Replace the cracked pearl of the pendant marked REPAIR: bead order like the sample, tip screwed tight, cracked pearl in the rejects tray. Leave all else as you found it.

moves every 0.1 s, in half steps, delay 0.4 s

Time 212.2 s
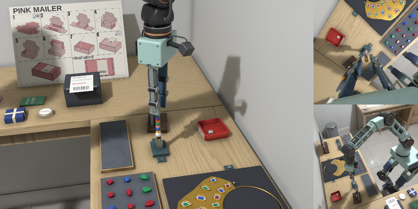C532 R499612430500600500469500405030e426522386

R500500500500396502500
R498500498500396502500e516516476
R500502500500398500500
R500502500500398500500
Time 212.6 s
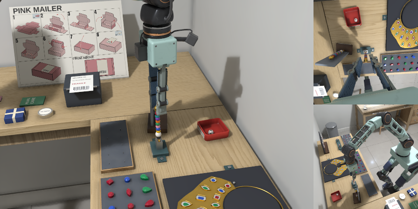C532 R499612431500600500545500411030e428524381

R498500502500398502500
R500500500500396502500e518518476
R502500500502396500500
R500500500502398500500
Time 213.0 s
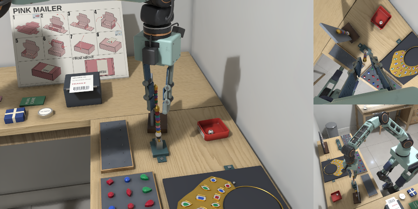C532 R499612430500600500595500468030e431527376

R498500502500396502500
R500500502500396502500
R502500500500398500500e517524482
R500500500500398500500
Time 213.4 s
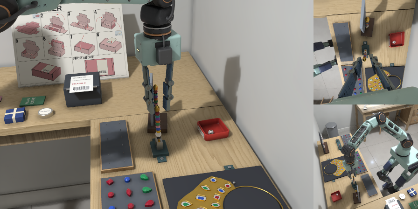C532 R499612430500600500593500536030e434530372

R500500500500396500500
R500500500500396500500
R500500500500400500500
R500502500500418502500e514524487
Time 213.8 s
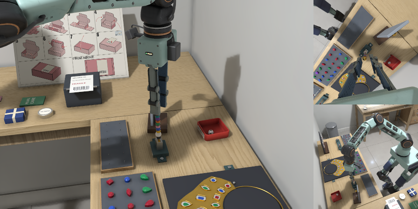C532 R499612430500600500532500595030e438535368

R500500500500444502500
R500500500500468500500
hold
hold
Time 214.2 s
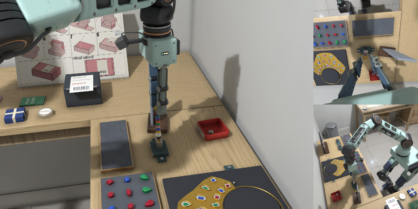C532 R499612431500600500458500591030e440539365

hold
R500500500500500500470
hold
hold
